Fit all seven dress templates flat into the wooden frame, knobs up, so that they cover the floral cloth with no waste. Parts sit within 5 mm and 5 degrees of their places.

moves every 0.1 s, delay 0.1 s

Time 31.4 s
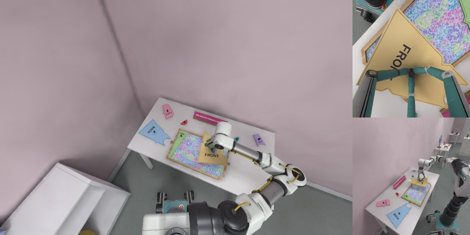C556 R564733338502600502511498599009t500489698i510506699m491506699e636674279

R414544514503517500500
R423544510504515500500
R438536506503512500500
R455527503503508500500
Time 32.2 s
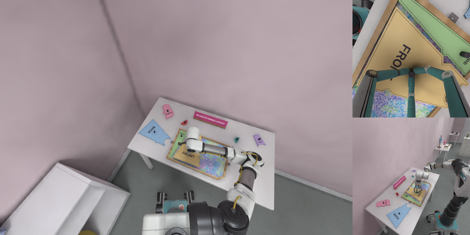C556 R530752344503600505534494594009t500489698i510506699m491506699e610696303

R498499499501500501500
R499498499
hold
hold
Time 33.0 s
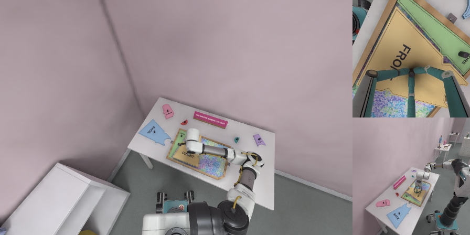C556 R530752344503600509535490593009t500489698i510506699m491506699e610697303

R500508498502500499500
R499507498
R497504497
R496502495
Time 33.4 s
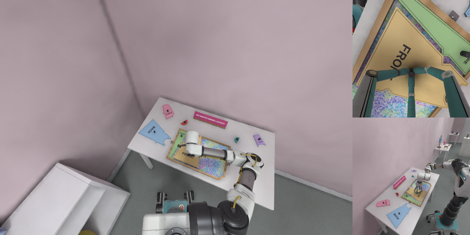C556 R530755343504599511535488593009t500489698i510506699m491506699e610698302

R494500493t500513495i479488490
R494499493
R494498494
R495499496
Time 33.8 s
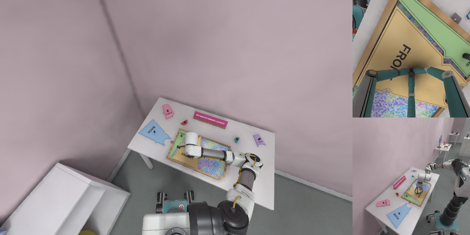C556 R529756342504599512535488593009t500489698i510506699m491506699e610699302

R496500498499500500500
R497501500497500501500
R497502501496500502500
R497502502496500502500
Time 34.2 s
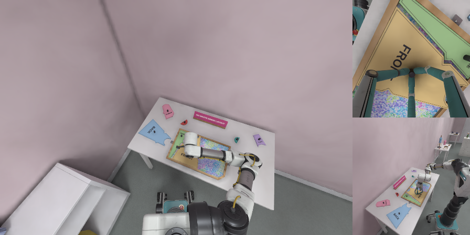C556 R528756342504599510535489593009t500490698i510506699m491506699e609699302

R495501502
R494500503498500501500
R494499502
R495498502
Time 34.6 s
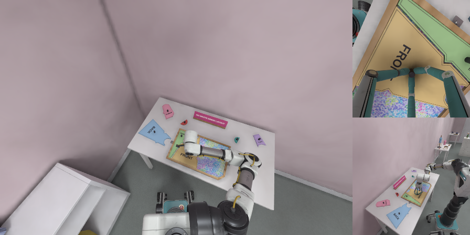C556 R527757342502600507535493593009t500489698i510506699m491506699e608700302

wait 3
Rt500506498i489493496m510495496
Rt500501500i500500501m501500500
Rt500499500i501501500m499500500
Rt500499500i501501500m499501500
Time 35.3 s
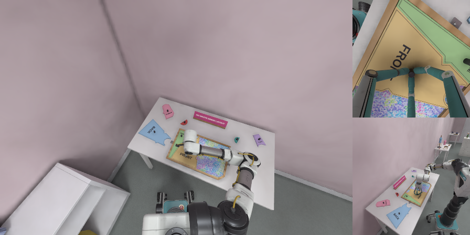C556 R526757343502600506535493593012t500488699i511507700m490506699e607700303

Rt500498499i502501499m499501499
Rt500498500i502501500m499501500
Rt500491501i508504500m492505500
hold
Rm494503500
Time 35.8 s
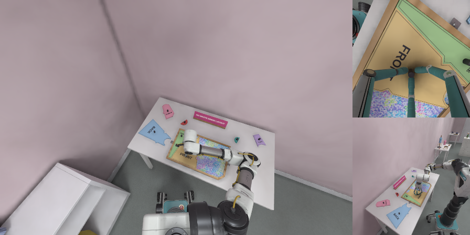C556 R526757343502600507535493593021t500483699i515509699m486509699e607700303

Rt500498500i502501500
hold
R499497499
R499492499e503492503
R499487499e504486505
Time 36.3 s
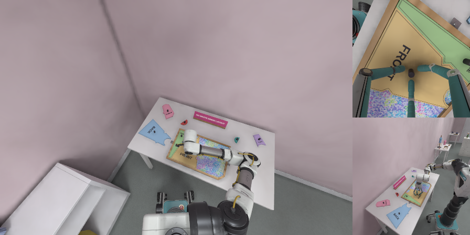C556 R526757343502600506535493593033t500477699i520512700m480512699e607700303

R496483501500499500500e503480510
R492481504500497500500e499479513
R482483510499493499500e488483519
R470487518499487499500e475488524
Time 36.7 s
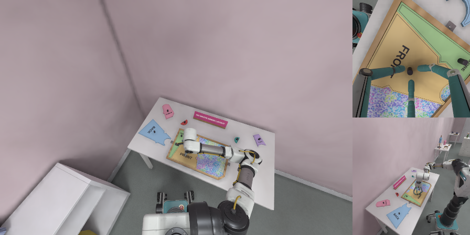C556 R525752344502600507534493594033t500477699i520512700m480512699e608695306

R455491527498481499500
R440495537498474499500
R429497543498469499500
R422498548498466499500
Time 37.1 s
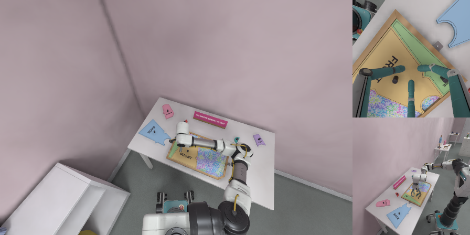C556 R512750353502600505514495599033t500477699i520512700m480512699e597692315

R418499550498465499500
R417499551498465500500
R417499551498465500500
R419500550499465501500e408475517
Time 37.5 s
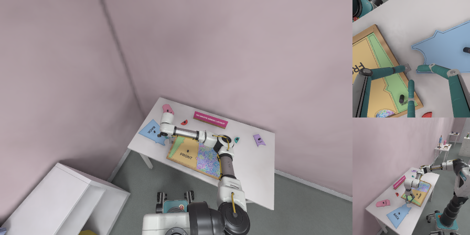C556 R488750368502600502478499598033t500477699i520512700m480512699e572688326

R425501547499467501500
R434504541500471501500
R448505533500477501500
R462505523500483501500
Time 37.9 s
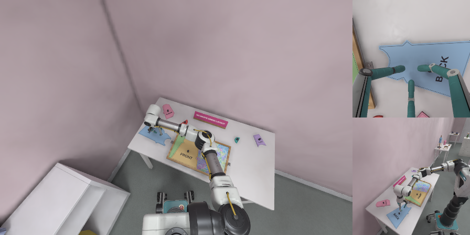C556 R466751382501600499447501585033t500477699i520512700m480512699e545681330

R477503514501489501500
R488502507
hold
hold
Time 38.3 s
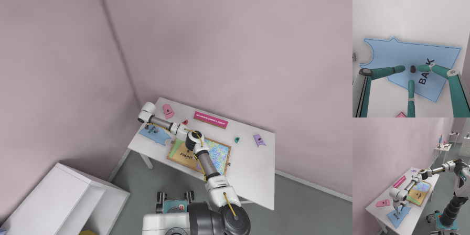C556 R459752387500600500437501578033t500477699i520512700m480512699e531678328

hold
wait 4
R500499498
hold
hold
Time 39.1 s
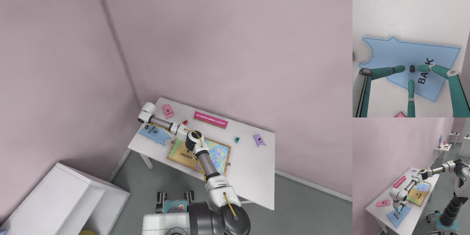C556 R459753387500600500437500577033t500477699i520512700m480512699e530678328

R500499498
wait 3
R499503499t500504500i496498500m504498500
R498508500t500504499i494497498m505497499
R498514500t500501500i499499500m501499500
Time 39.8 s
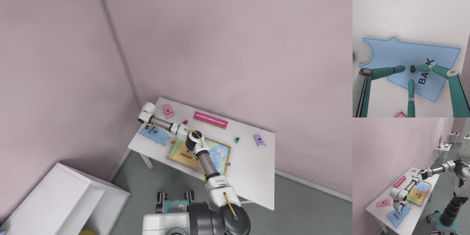C556 R459753387500600500437500577031t500478699i519511700m481511699e531678328

R498517500t500502500i497498500m502498500
R498515499t500508498i490494497m510494497
R499511499t500501500i499499500m501499500
Ri504502501m497502501
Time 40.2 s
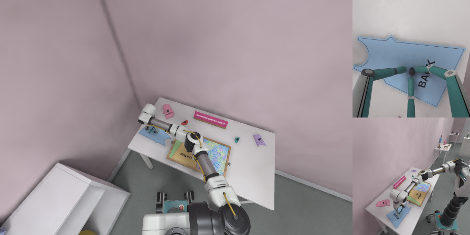C556 R458757387500600500437500577018t500484698i513507698m487507698e529680327

Rt500496502i506504502m494504502
Ri503502501m498502501
hold
hold
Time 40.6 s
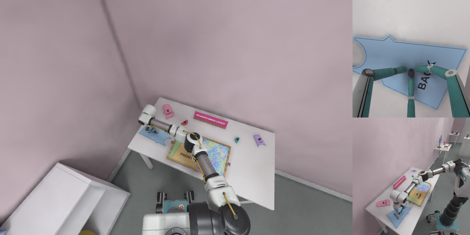C556 R458759387500600500437500577026t500481700i517510700m484510700e529681327

Rt500503500i497499500m502499500
Rt500505500i495497500m504497500
R500499499t500505500m504497500
Rt500504500i496497500m504497500
Rt500503499i496498499m504498499
Rt500509497i489494496m510494496
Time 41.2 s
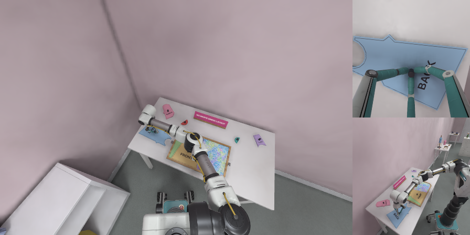C556 R458759387500600500437500577013t500487700i512507700m488506700e529681327

Rt500514494i483490492m517491492
R500496499t500515494i481489491m518490492
R500492498i481488491m518490492
R504485496500501500500t500514495m519489492
R511478493500504500500i481488491
R524470488500508500500e537492511
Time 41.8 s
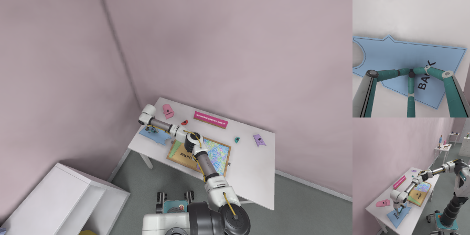C556 R459758387500600500437500577009t500490698i510506699m490505698e530681327

R537464482500513500500
R554463475500518500500
R567467468499523500500
R577476464499526500500
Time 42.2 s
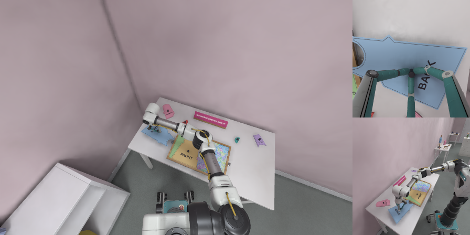C556 R468749383500600501446499584009t500490698i510506699m490505699e545679330

R582484462499528500500e590511489
R585490461499528499500
R585495460499529499500
R585496460498529499500
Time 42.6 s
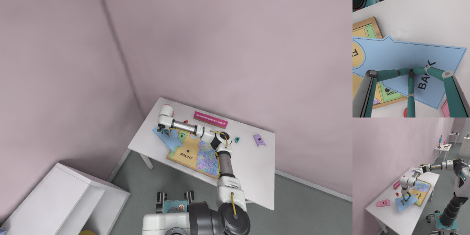C556 R491743372500600501471499596009t500490698i510506699m490505699e572682328

R584498459498529499500
R584498460498529500500
R584498460498529500500e579499452
R585499460498529500500e577494447
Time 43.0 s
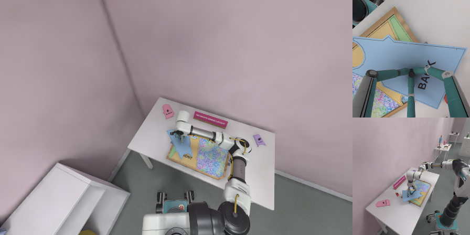C556 R517742360500600500501500600009t500490698i510506699m490505699e597686318

R584500461497529499500e574489442
R583506461497528499500e569488437
R580511463497527499500e563486434
R572517466497524499500e553486437
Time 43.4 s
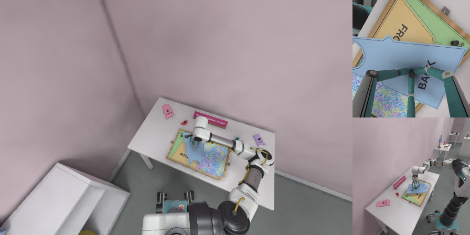C556 R542743349499600498531502595009t500490698i510506699m490505699e619684301

R561520471497521500500
R545518478498516499500
R530514485498511499500
R517507491
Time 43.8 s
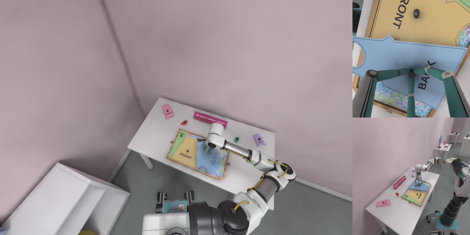C556 R562749339498600495553505585009t500490698i510506699m490505699e633680284

hold
hold
hold
Ri480487491m519490492
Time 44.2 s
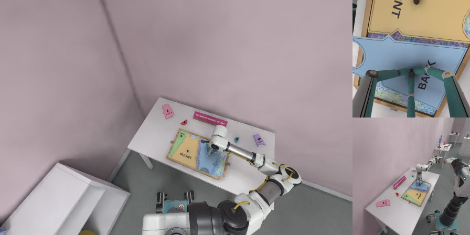C556 R567752337498600494557506582009t500490698i510506699m490505699e635679280

hold
hold
hold
R498498500
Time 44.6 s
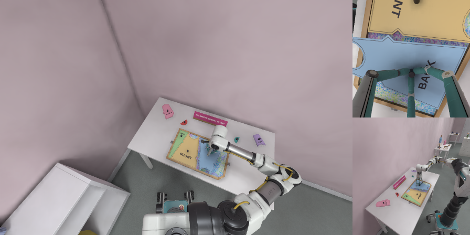C556 R567752337499600494557506582009t500490698i510506699m491506699e635679280

hold
hold
hold
hold
R498499499502502500500
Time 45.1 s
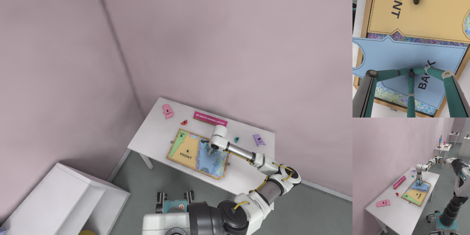C556 R567752338499600494557506582009t500490698i510506699m491506699e635679280

R497501498504503500500
R498504498
R498508498
R499509499
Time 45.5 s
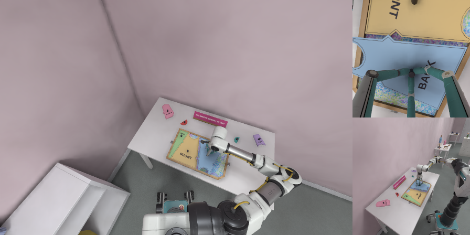C556 R566753338499600497559503581009t500490698i510506699m491506699e636679279

R499508500
R500504501
R500501504
R500499506
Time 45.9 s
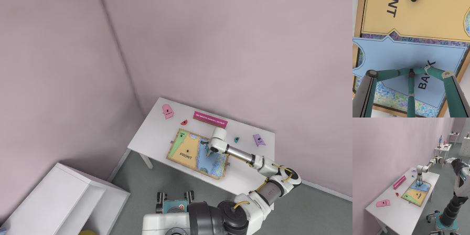C556 R566755338498600497559503581009t500490698i510506699m491506699e636680279

R499498507
R498498506
R498498505
R497500502502500499500
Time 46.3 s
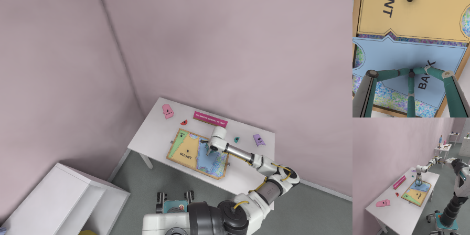C556 R566756340498600498559503581009t500490698i510506699m491505698e635681280

R497501500503500498500
R496502499505500498500
R495503499505500498500
R494502499
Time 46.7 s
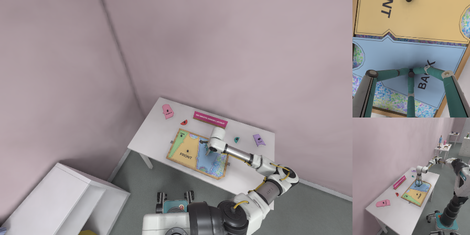C556 R566757340500600500559500581009t500489698i510505699m490505698e634682280

R493500500
R493499500
hold
R496498500
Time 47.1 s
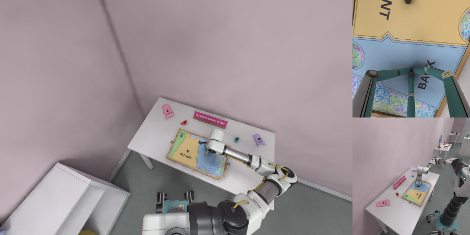C556 R564757341501600503559497581009t500489698i510506699m490505698e634683280

hold
Rt500513495i480488490
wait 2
R498499499t500512496i482489491m518491492
Rt500505499i492495497m508496497
Rt500499500i501500500m500500501
R498498499i501500500m499500500
